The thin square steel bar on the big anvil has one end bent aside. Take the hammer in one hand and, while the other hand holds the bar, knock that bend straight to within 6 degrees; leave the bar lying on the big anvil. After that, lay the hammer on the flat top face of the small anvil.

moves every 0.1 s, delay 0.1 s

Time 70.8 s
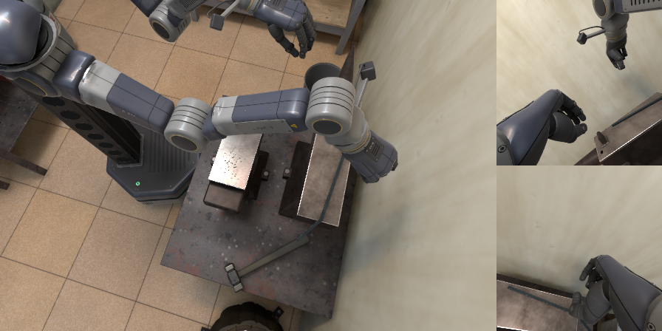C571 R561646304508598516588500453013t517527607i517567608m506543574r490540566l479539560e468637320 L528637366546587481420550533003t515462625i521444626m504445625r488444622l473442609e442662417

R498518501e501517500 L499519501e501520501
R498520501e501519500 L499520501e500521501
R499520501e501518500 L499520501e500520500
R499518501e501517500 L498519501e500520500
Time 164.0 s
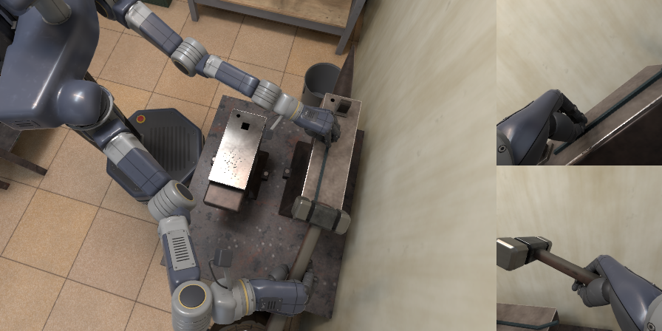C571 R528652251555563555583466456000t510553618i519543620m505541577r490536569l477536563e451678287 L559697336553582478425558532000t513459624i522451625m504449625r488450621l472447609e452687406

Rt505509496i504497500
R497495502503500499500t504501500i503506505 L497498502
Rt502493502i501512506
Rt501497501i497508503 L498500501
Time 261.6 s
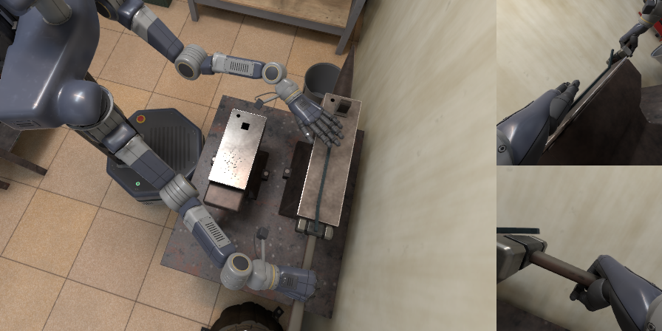C571 R545711243560580502577443473000t513548616i522526613m506539574r490537568l478538564e446712302 L551710345541579454453561564028t555396574i527357597m504349606r482355597l460377585e450704415

L498498501
hold
L498498501
hold
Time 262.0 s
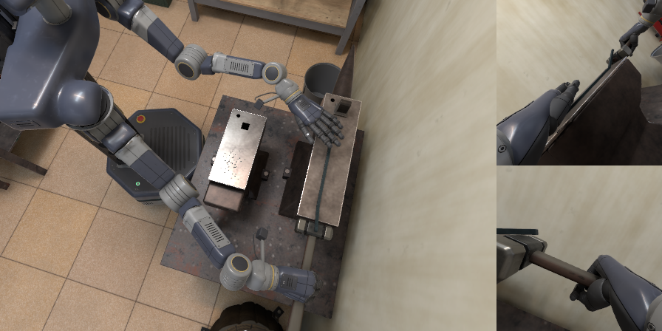C571 R545711243560580502577443473000t513548616i522526613m506539574r490537568l478538564e446712301 L551710345541579454453561564028t555396574i527357597m504349606r482355597l460377585e450704415

R497496501 L498501502
R497499501 L498506503501500501500
R497502501 L498511505501499503500
R498502500 L498513505501498504500
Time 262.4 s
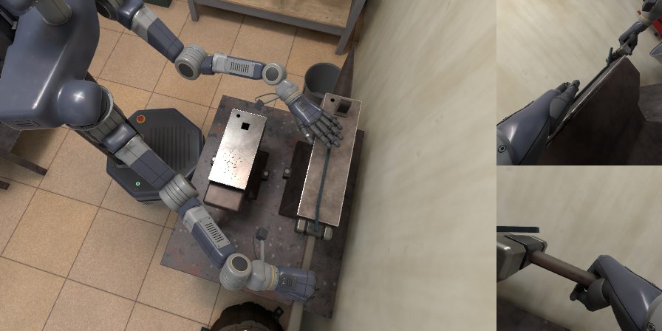C571 R545712243560580502577443473000t513548616i522525613m506539574r490537568l478538564e446712302 L551712346540580455452560564028t555396574i527357597m504349606r482355597l460377585e450704415

R496500495 L498512504501499503500
R493497488t505507497i501493494 L498509503
R491493482 L498509502501500501500
R491489481 L497510502
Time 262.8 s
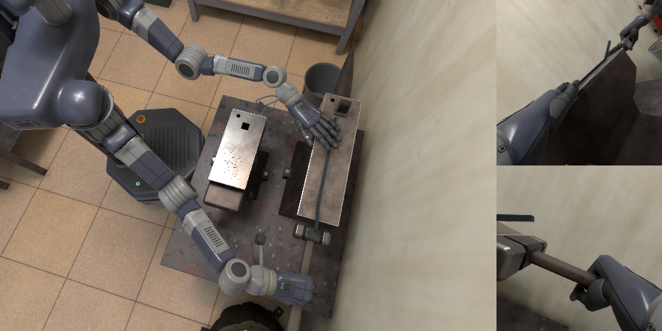C571 R544714239560580502577443473000t513548615i522525612m506538574r490537568l478538564e446711300 L551718347537582457449557564028t555396574i527357597m504349606r482355597l460377585e450705415

R493482483i501495496 L496511503502500502500
R495473489 L496516502503500503500
R497463495504500499500 L496519502503500503500m501501500
R498457500 L495522503504500504500m501504503l499500500
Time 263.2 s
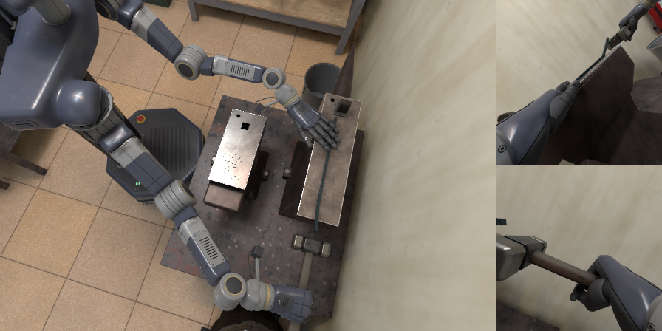C571 R542707232560580502577442473000t513548615i522524612m506538574r490537568l478538564e446705295 L551720347538582458448556564032t555396574i527354594m504344599r482354597l460376583e450706416

R500455504 L495522502i499504505m501504504
R501457508503500501500 Lm501505504
R504462516501501501500 Lr500503503
R506467523500501502500 Li499506508r500504505l500503504
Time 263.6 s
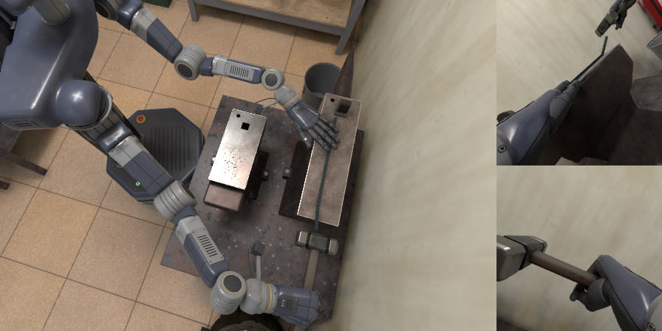C571 R542690233561579500577441474000t513548615i522524612m506538574r490537568l478538564e448698292 L551721347538583459449556565034t555396574i527352591m504344598r482352593l460373580e449706416

R507472527500500503500t505508497i501496497 Li499507509m501505505l500504506
R506475526501501503500 Li499509510r501504505l500505507
R505481521501501503500 Li499510512m501505506r501506507l500506508
R503486515 Lr501506507
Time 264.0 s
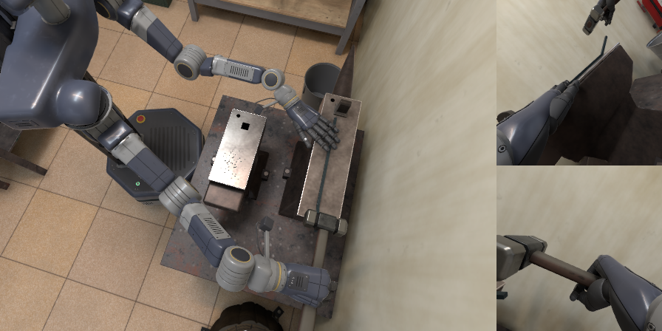C571 R546680244558582495579443476000t513549615i522525612m506538574r490537568l478538564e451698295 L551721347538583459449556565032t555396574i527352591m504345599r482352594l459373580e449706416

R501491508 Li498511512m501505506r501506507l501507509
L496519501l501507509
Li497509509m502505506r501506507l501508510
R498495501 Lm502502503r501506507
